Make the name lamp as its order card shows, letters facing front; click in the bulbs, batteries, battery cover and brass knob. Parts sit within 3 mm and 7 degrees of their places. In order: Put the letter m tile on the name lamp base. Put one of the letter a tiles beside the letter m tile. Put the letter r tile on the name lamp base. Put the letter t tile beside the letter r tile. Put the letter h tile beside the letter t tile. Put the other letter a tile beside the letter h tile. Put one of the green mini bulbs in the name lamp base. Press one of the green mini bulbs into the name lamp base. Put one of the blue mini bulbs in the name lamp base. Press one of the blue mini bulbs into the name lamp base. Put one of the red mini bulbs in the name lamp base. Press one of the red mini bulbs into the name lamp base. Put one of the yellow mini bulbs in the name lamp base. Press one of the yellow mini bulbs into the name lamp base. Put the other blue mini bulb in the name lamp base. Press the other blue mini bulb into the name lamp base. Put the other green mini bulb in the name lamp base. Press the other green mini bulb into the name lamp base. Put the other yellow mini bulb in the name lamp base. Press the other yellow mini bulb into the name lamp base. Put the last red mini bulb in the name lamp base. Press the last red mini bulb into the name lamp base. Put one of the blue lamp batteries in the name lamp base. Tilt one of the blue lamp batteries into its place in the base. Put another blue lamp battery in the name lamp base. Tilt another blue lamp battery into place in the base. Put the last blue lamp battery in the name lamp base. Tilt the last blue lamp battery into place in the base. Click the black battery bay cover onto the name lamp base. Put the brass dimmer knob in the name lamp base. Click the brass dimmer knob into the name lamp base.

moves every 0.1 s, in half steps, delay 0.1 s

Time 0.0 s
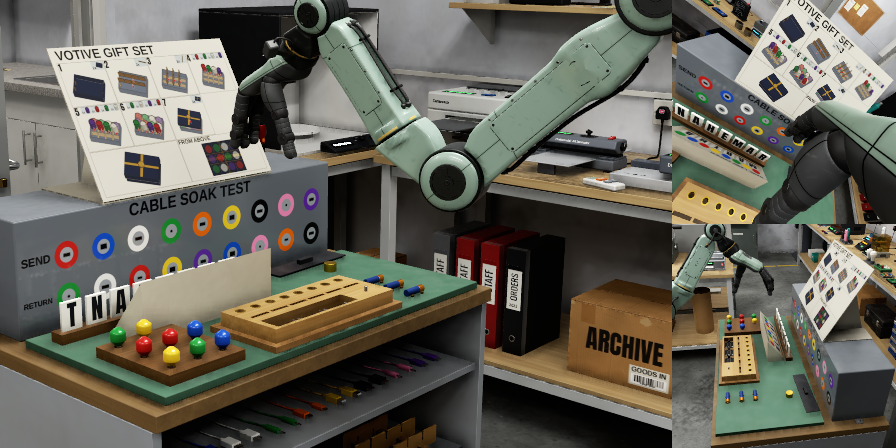C513 R473572707500600500431500572115t519487648i527625649m505626650r484626645e551578668

hold
B503500504
B512500515
B524501530
R493504502 B534501543
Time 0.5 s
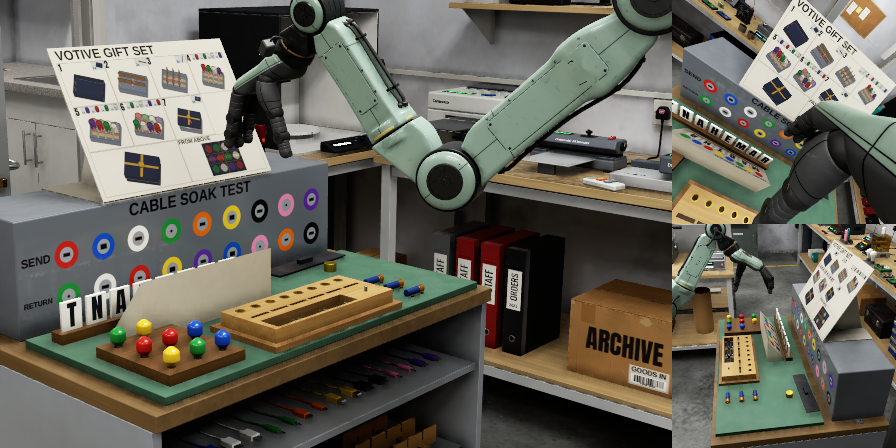C513 R469571704499600500429499570115t519487648i527625649m505626650r484626645e549578668

R489506501 B539502549
R494504500 B541502552
B539502549
B534501542
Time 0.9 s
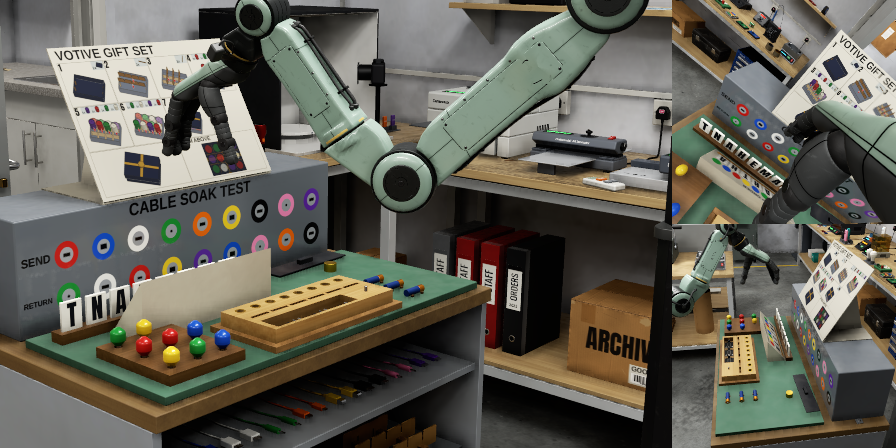C513 R444572690500600500419500558115t519487648i527625649m505626650r484626645e532578666

B524501531
B513500517
R506496502
hold
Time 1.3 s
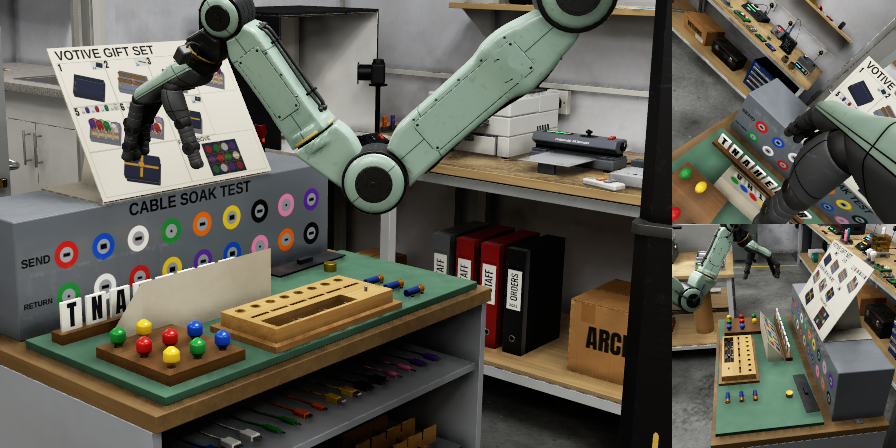C513 R433572681500600500414500552115t519487648i527625649m505626650r484626645e520578663

hold
hold
hold
hold
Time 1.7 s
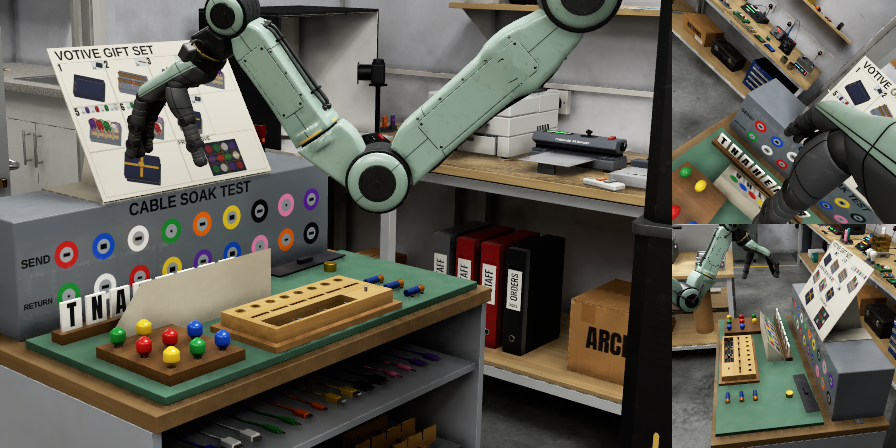C513 R434572681500600500415499552115t519487648i527625649m505626650r484626645e521578664

hold
hold
hold
Ri501500500r500490501
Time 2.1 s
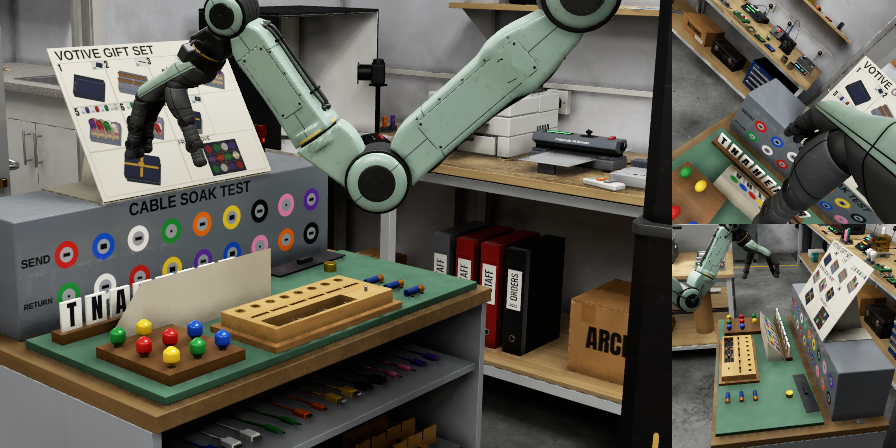C513 R434572681500600500415499552115t519487648i527625649m505626650r484626645e521578664

Ri502500500m501500500r500456495
Ri503500500m502500500r502427464
Rm503500500r503440441
Rr503472448
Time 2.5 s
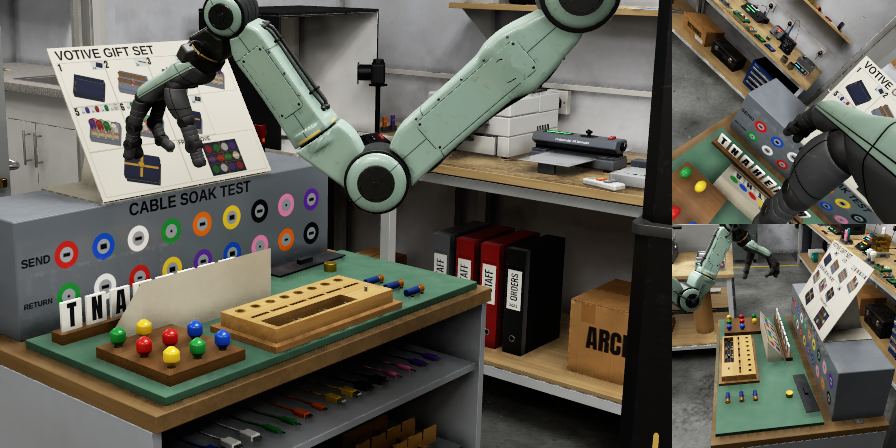C513 R434572681500600500415500552115t519487648i530625649m507626650r485561624e521578664

Rr501496472
Rr500500490
Rr500500495
R500508506t500503501i500494501m500497500
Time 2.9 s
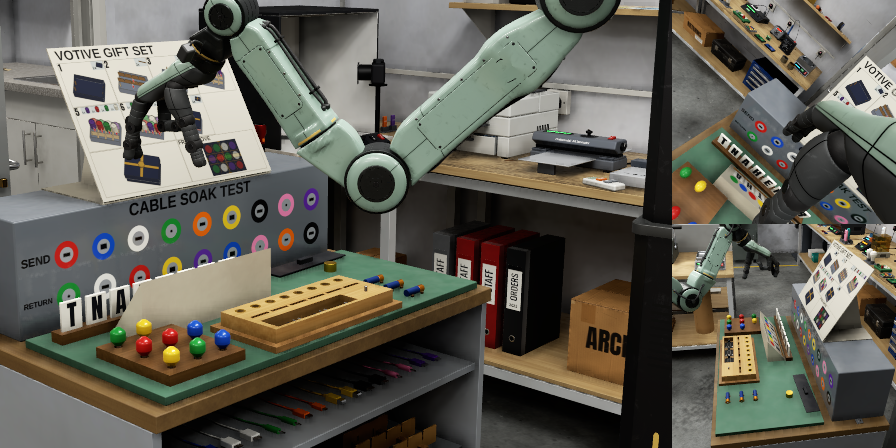C513 R434572681500600500415500552115t519487647i530625649m508626650r486549582e521578664

R501520517t500507501i500491501m500493500
R501528525500502500500t500510501i500489500m500490500
R500532527500504500500t500510500i500490500m500489500
R502534528500504500500t500510500i500490500m500490500
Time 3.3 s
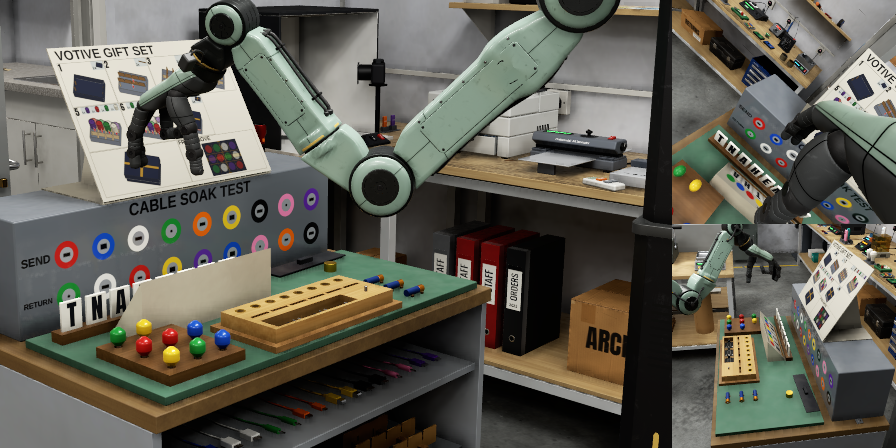C513 R434576685500600500415500553100t520496649i530613650m508617650r487548580e523579665

R502534528t500510500i500490500m500490500
R500532527500504500500t500510500i500489500m500490500
R500532527t500511500i500489500m500489500
R500534527500504500500t500511500i500490500m500489500
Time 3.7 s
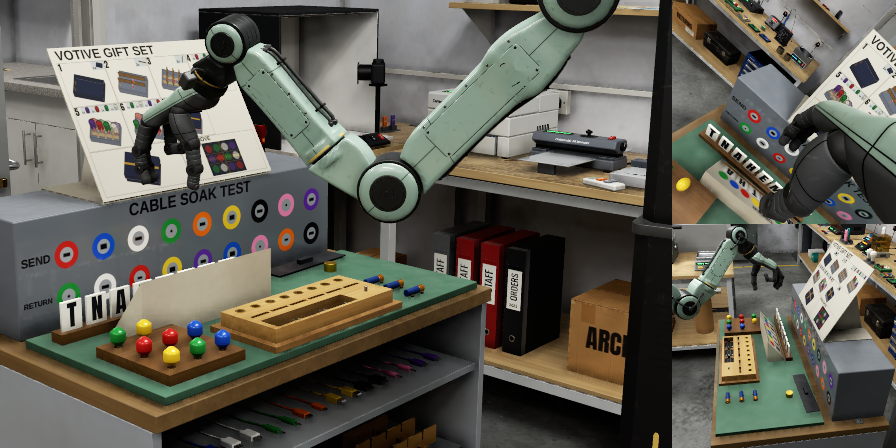C513 R435584692500600500417500555074t520509649i530600650m508604650r487548580e526582667

R500534527500504500500t500510500i500490500m500489500
R502532528501504502500t500510500i500489500m500489500
R502532528501504502500t500509500i500489500m500489500
R502534528500504500500t500509500i500489500m500489500
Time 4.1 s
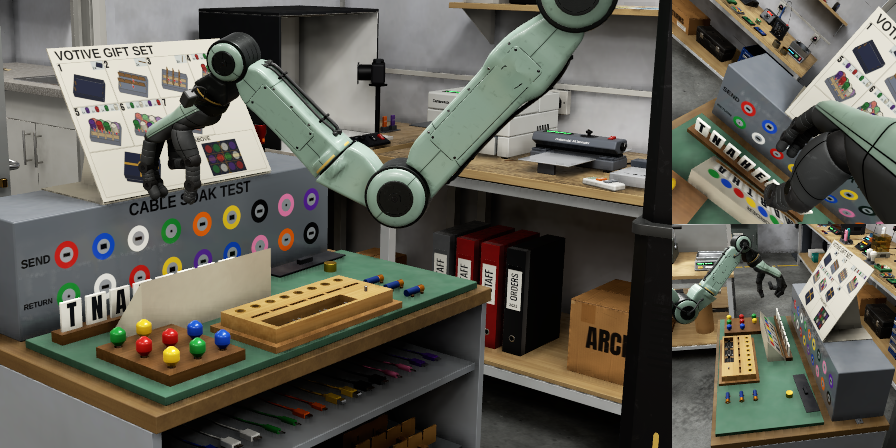C513 R435590697500600500418500557050t520520649i530588650m508591650r487548580e530585669

R500532527500504500500t500510500i500494500m500489500
R500534527500504500500t500510500i500495500m500495500
R500534527500504500500t500504500m500496500
R502532528500504500500t500504500
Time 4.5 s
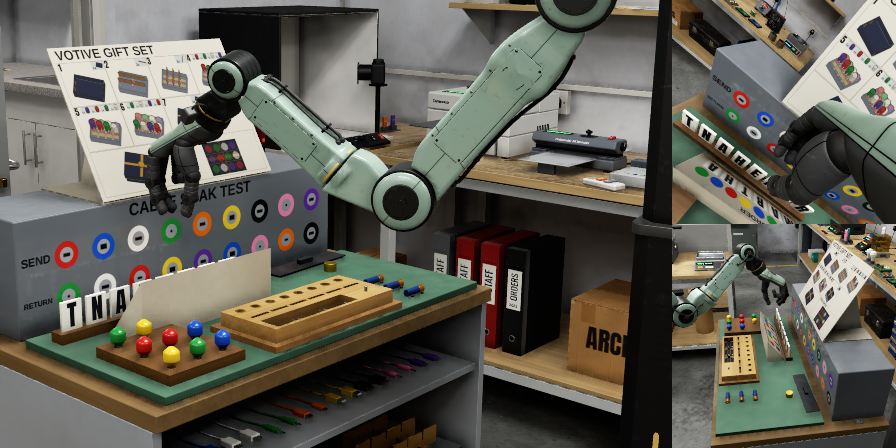C513 R435599704500600500420500560025t520533649i530577650m508578650r487548580e532586671

R502532528500504500500t500503499i500498499m500498499
R501532525502504501500t501510497i500495498m500495498r500500497
R501534525502504501500t500501500i501500500m500499500r500500499
R500534527499504502500t500504499i500498500m500498500r500500499
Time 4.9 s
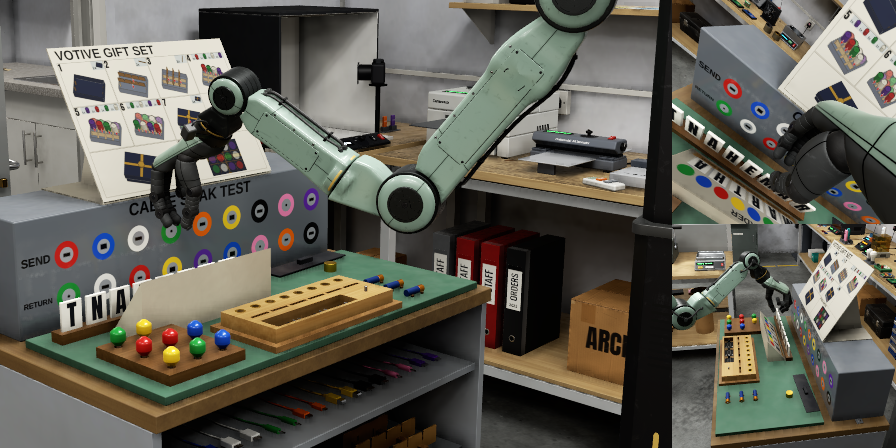C513 R435606710500600500422500562014t520540647i530573649m508574649r487548578e535588673

R502534528499504502500t500508498i499496499m500497499r500501497
R503534526500504500500t499498501i500502501m500502501r500500501
R501534525500504500500i500504501m500503501
R499534525
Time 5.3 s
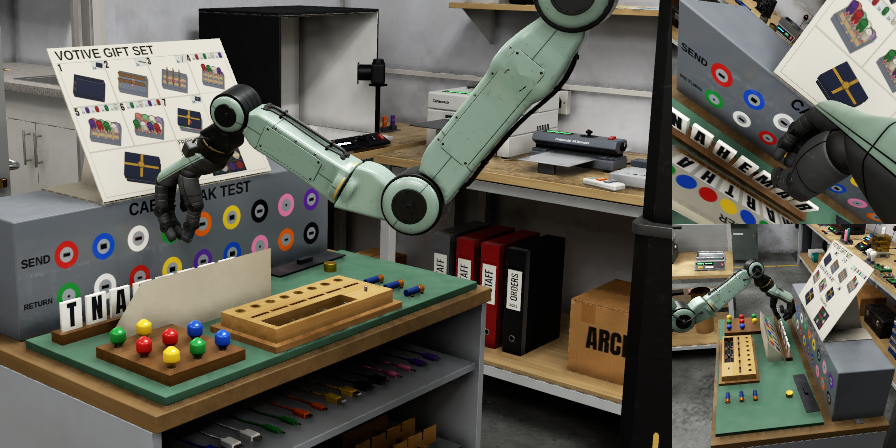C513 R435614716500600500424500565013t520541648i530573650m508574649r487549578e537589675

R501536523502502501500i500501500
R501536517
R501534511
R500526506
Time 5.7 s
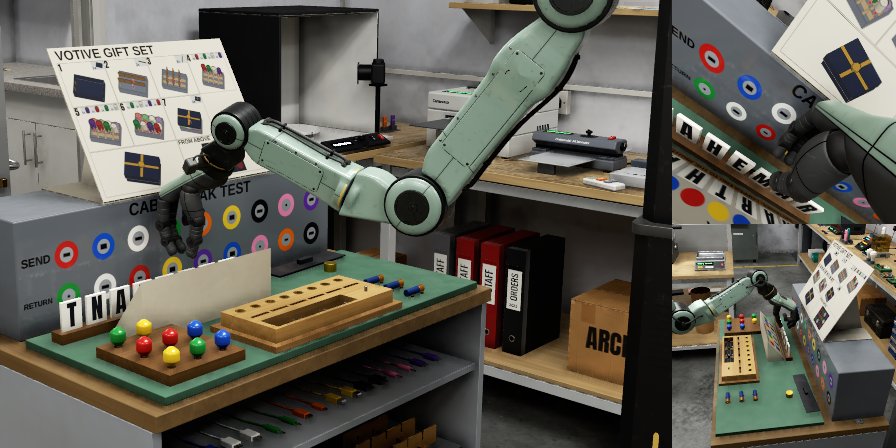C513 R435622720500600500424500565019t519537649i530575650m508576650r487548579e538590676

hold
R500502500
hold
hold
R500514500
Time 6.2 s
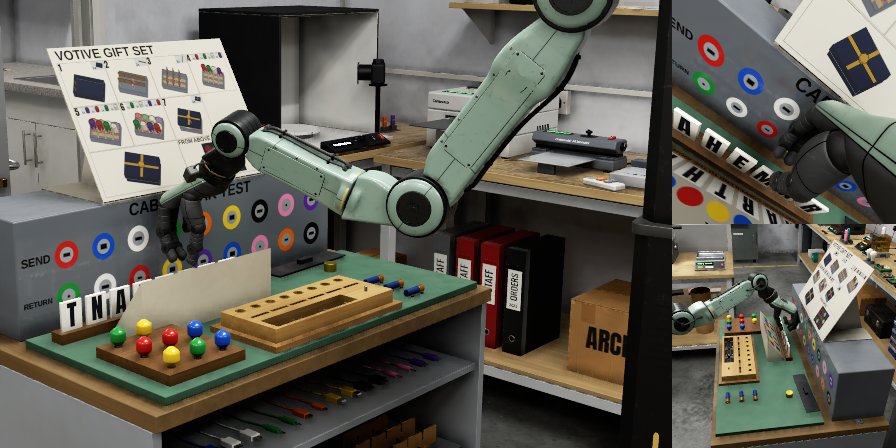C513 R435625721500600500424500566019t519537649i530575650m508576650r487548579e539590676

R500528500
R502532499
R500528500
R500526500
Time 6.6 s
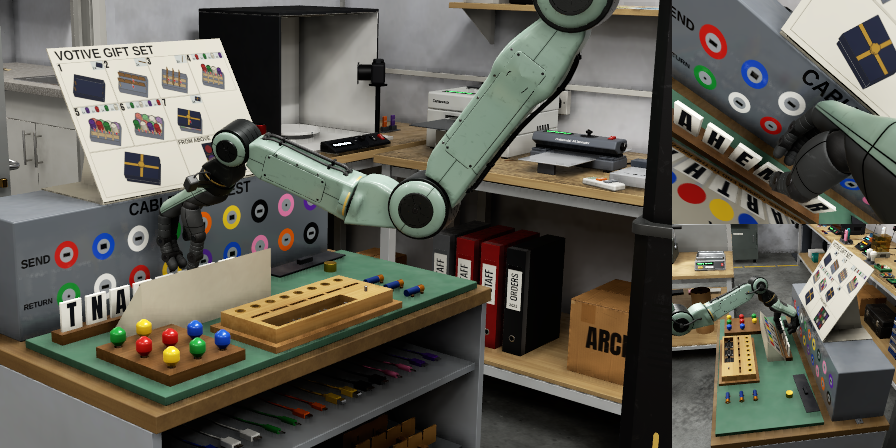C513 R435629721500600500424500565019t519537649i530575650m508576650r487548579e540591675

R502522501
R502514501498502499500
R500504500
hold
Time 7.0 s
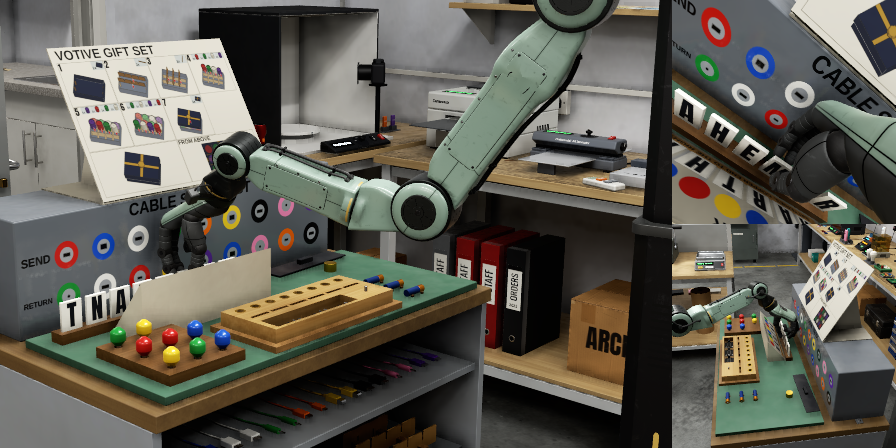C513 R435634721500600500425500566019t519537649i530575650m508576650r487548579e541591675

hold
Rt500504500i500496500m500496500
Rt500506500i500495500m500495500
Ri500495500m500495500
Rt500505500i500494500m500495500
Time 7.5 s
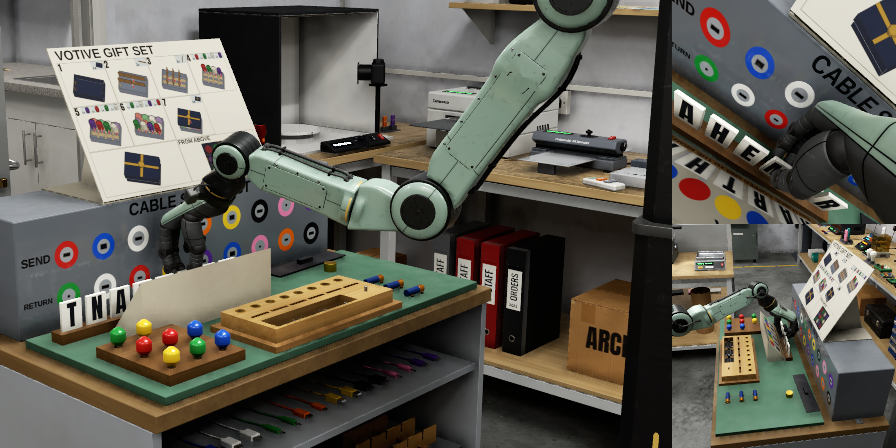C513 R435634721500600500425500566011t519541649i530572650m508572650r487548579e541591675

Rt500505500i500495500m500495500
Rt500505500i500494500m500495500
Rt500500499m500495500
Rt501505498i500497499m500498499
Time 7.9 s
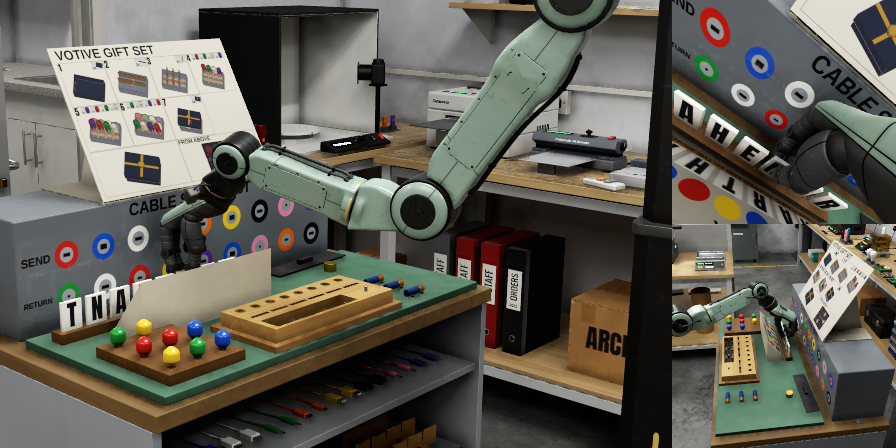C513 R435634721500600500425500566003t519544649i531566651m508567651r487548579e541591675

Rt501512496i499496497m500497497r500500497
Rt502518494i498494497m499496496r500500496
R500488500m499494497
R500470500t502515495r500500497
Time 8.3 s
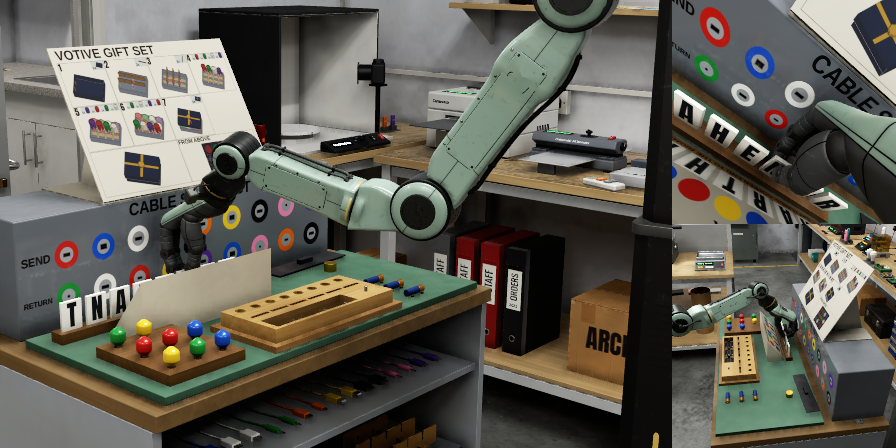C513 R435634721500600500425501566001t519546648i531566650m508567649r487548576e541591675

R500452500i499492497r500500497
R500440500r500500497
R503430497r500501497
R509420492r500501497
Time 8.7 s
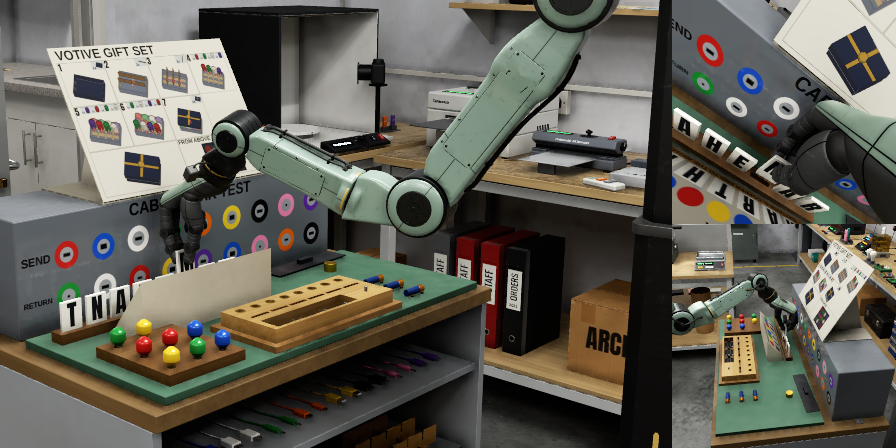C513 R435623721500600500425500566001t519546648i531566650m508567650r487548573e539590676

R518422482500498500500
R528434469r500501497
R543452454500500500500
R556470438
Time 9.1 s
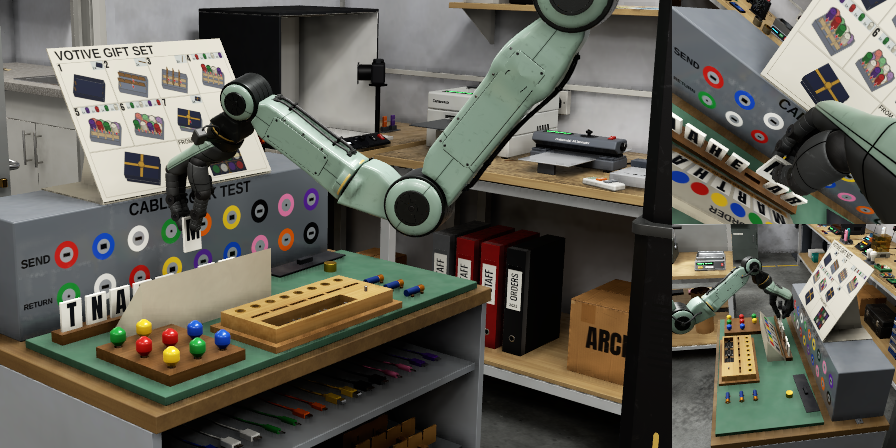C513 R440607716499600500425499566001t519546648i531566650m508567650r487550569e538590675

R566486426500500500500r500502499
R574500420
R577512419501500498500
R574518420501500498500
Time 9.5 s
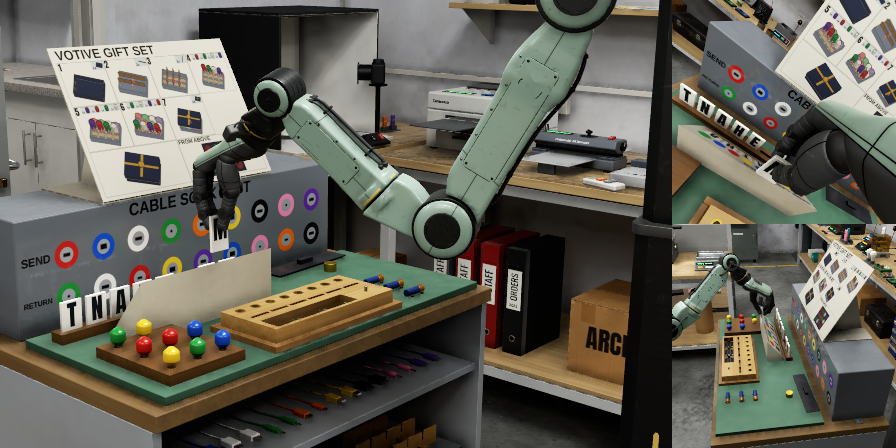C513 R455604699498600501425498566001t519546648i531566650m508567650r487552567e548597667

R567528428
R558542438500500500500
R544556453
R528568469
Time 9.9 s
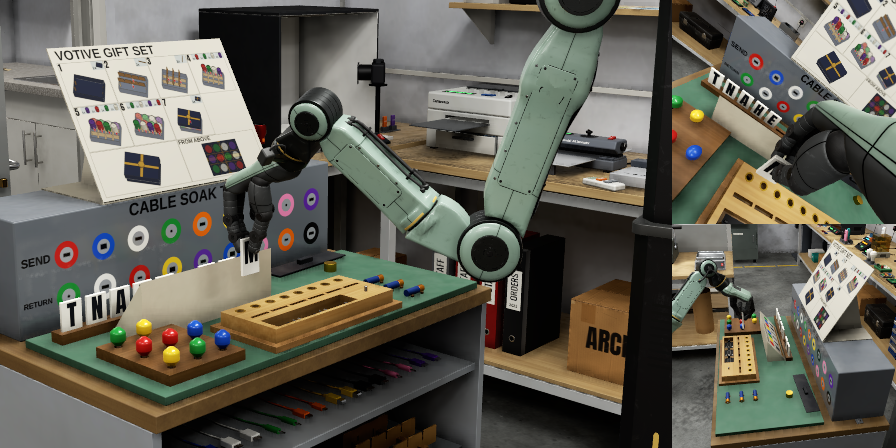C513 R469611684497600502425496566001t519546648i531566650m508567650r487552567e565604660

R515566484
R506552493
R502532499
hold
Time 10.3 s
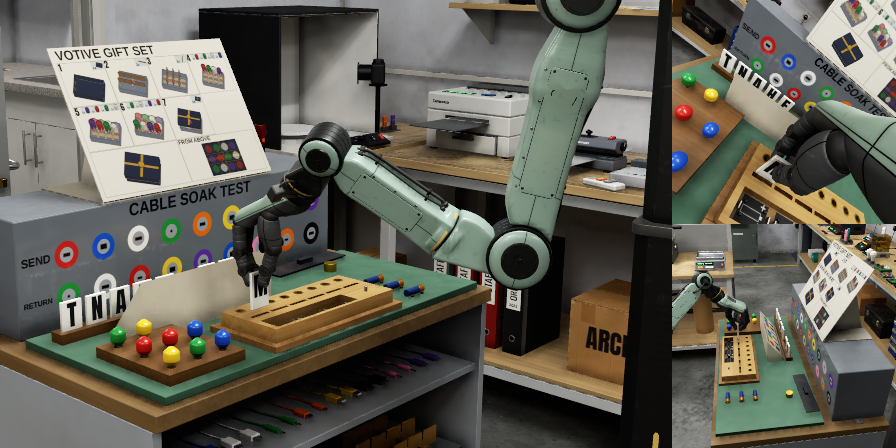C513 R472624681498600501425497566001t519546648i531566650m508567650r487552567e575606658

R500502500
hold
hold
R501500498502502501500
R503500497505504504500
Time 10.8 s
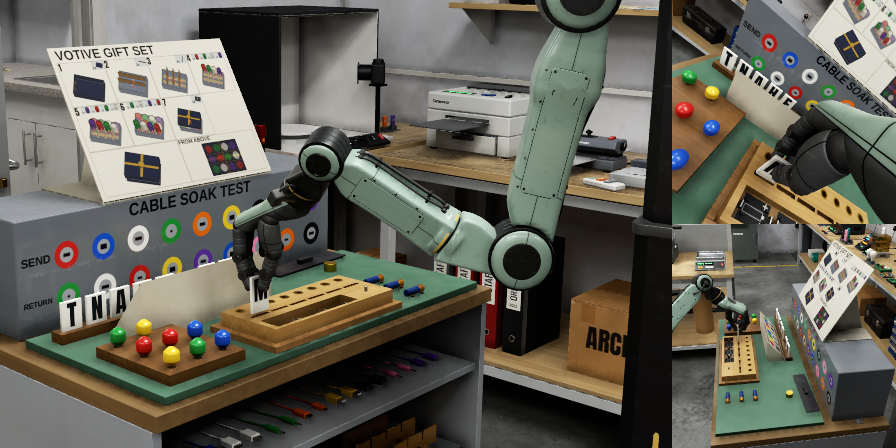C513 R472625681497600501425497566001t519546648i531566650m508567650r487552567e576606658

R503504497505504504500
R502508499
R500510500
R498510501
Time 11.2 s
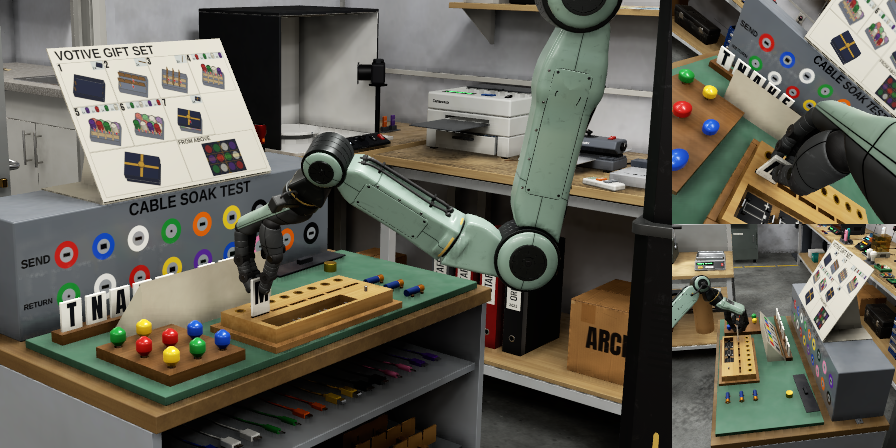C513 R472626681496600504427494568001t519546648i531566650m508567650r487552567e578606657

R500510500
R500510500
R500510500
R500510500
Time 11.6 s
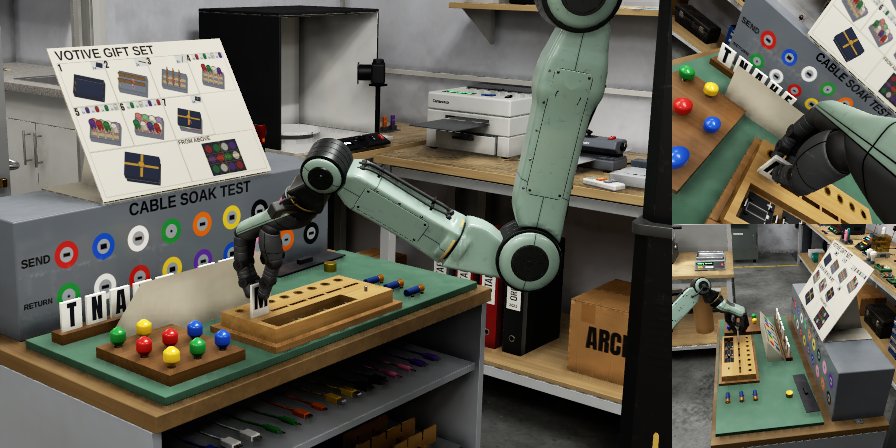C513 R472628681496600504426494568001t519546648i531566650m508567650r487552567e579607657

R500508500
hold
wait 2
Rt501507498i499496498m500496498
Rt499500500i500499500m500499500
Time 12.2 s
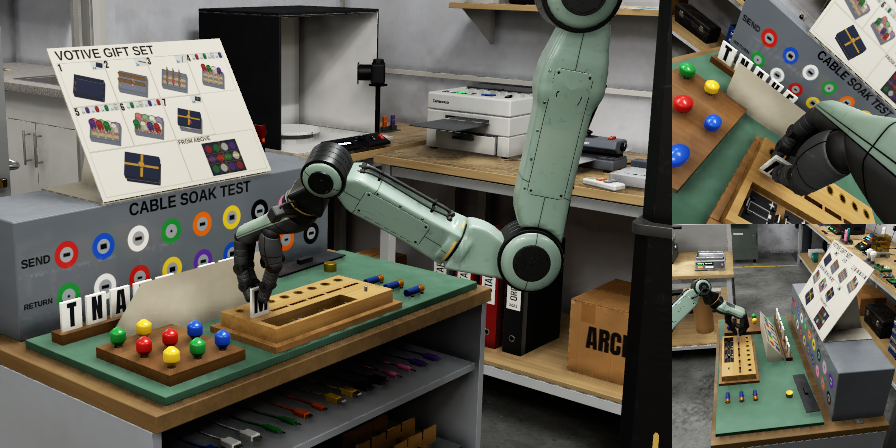C513 R472630681496600504426494568001t519546648i531566650m508567650r487552567e580607657

Rt500499500i500501500m500501500
hold
Rt500500499i500501500m500501500
Rt500499500i500502500m500502500
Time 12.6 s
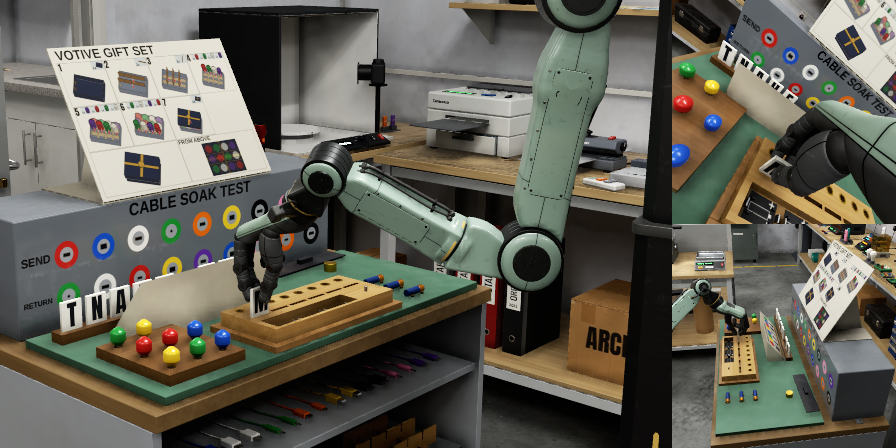C513 R472630681496600504426494568004t519544649i531567650m508568650r487552567e580607657

Rt500495500i500506500m500505500r500500501
Rt500492500i500508500m500507500r500498505
Rt501494500r500499506
Rr500499506
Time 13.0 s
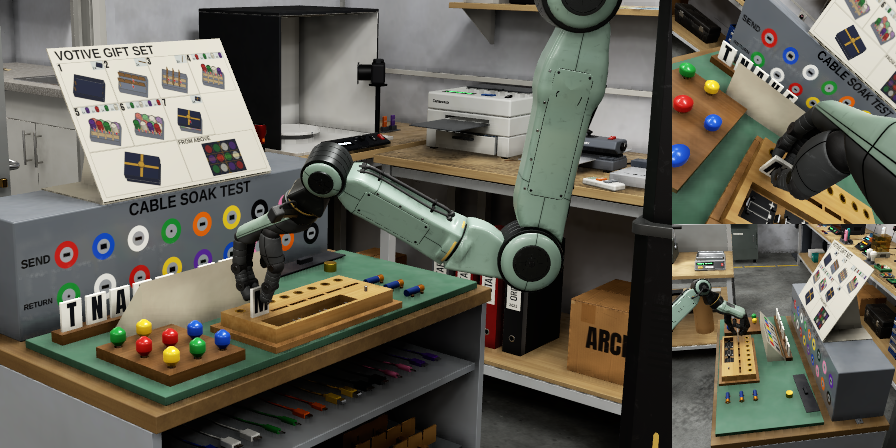C513 R472630681496600504426494568014t519540648i531573650m508573650r487551569e580607657

Rr500499506
Rr500498505
R500490500r500498504
R500472500
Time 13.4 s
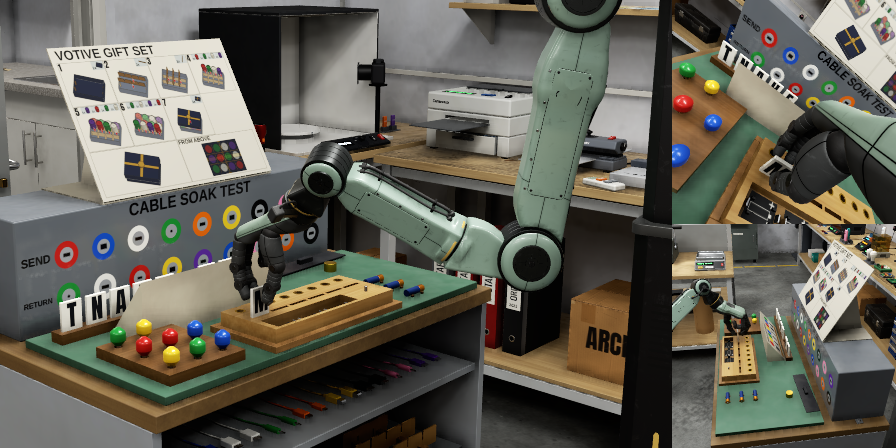C513 R472630681496600504426494568020t520537648i531576650m508576650r487549577e580607657

R499456504
R495450511
R484452525
R474462546499500498500
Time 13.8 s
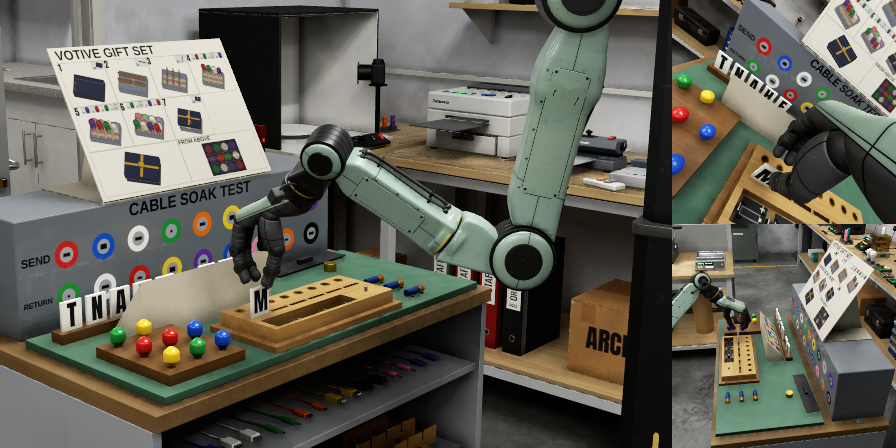C513 R472621682495600504427494568020t520537648i531576650m508576650r487548579e576606657

R461474568
R450484583499498498500
R446494590496498499500
R447500595
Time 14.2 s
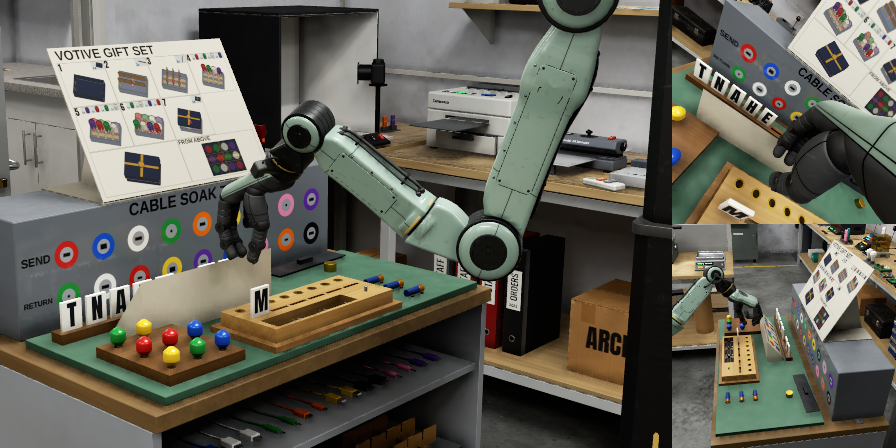C513 R464615695497600503426496567020t520537648i531576650m508576650r487548579e563603662

R447506593498500499500
R445512592499498498500
R449520585
R456530577500500500500
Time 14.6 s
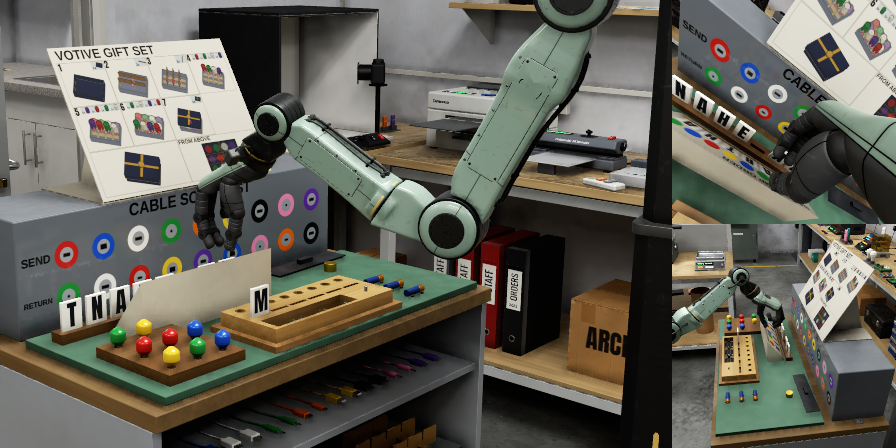C513 R452616716500600500425500566020t520537648i531576650m508576650r487548579e550597672

R466540559
R479546535
R489546516
R496540505
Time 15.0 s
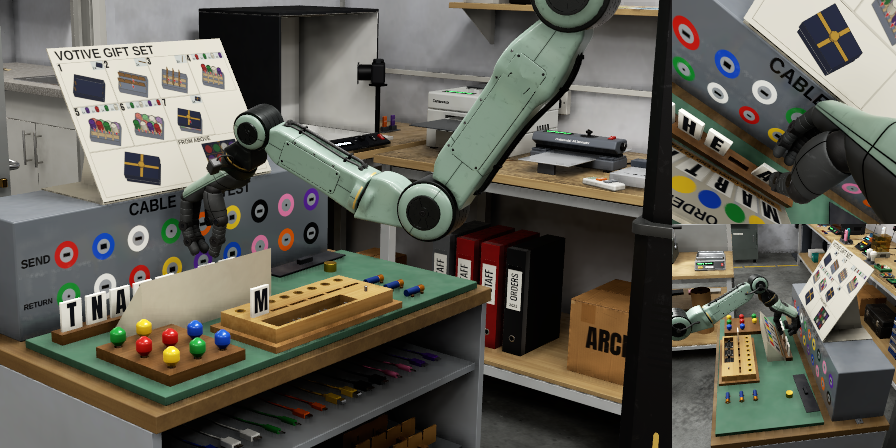C513 R444625729501600499425501566020t520537648i531576650m508576650r487548579e544592679

R500536500
R501534498
R501524498
R500512500
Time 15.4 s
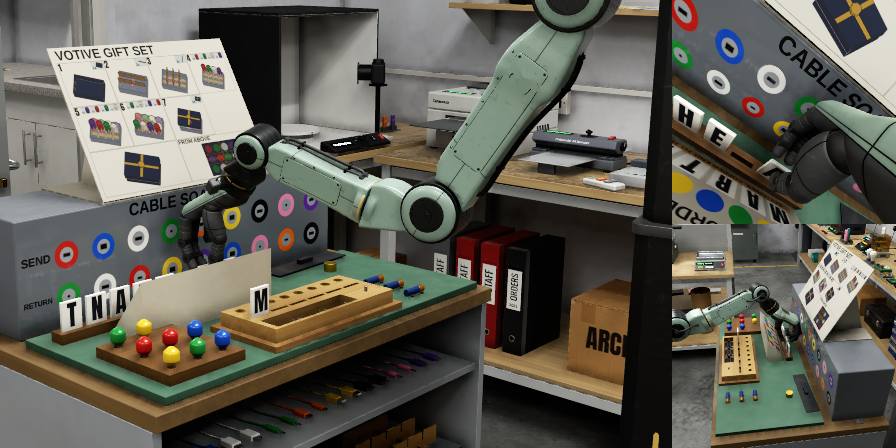C513 R443633730500600500425500566020t520537648i531576650m508576650r487548579e546593678

R500502500
hold
hold
Rt500502500i500496500m500496500
Rt500504500i500494500m500495500
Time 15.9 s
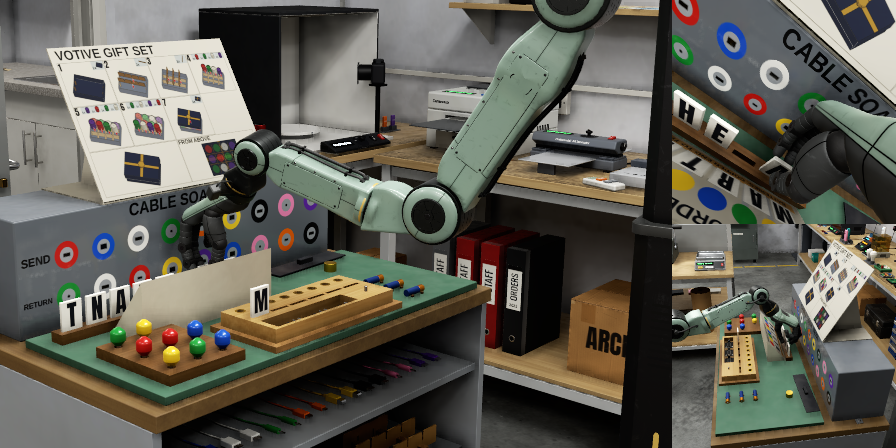C513 R444634730500600500425500566020t520537648i531576650m508576650r487548579e546594678

Rm500494500
Rt500504501i499494500m500494500
Ri499494500m500494500
Rt500504500i500494500m500494500
